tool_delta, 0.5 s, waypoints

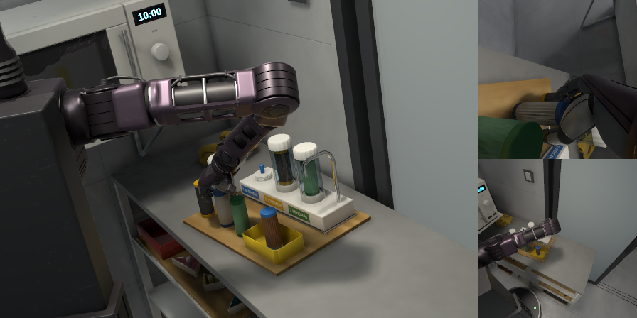R -186 758 1482, 17 89 42, -93 0 36, 53, tips 13 6 104, 18 72 106, 3 72 105, -11 72 102, -23 74 92. Base. Camera 845, -8 41 91, 98 18 0

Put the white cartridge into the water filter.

R500500500500500500463t500517500i499488499m500486500r500486500l500488500 B500500500
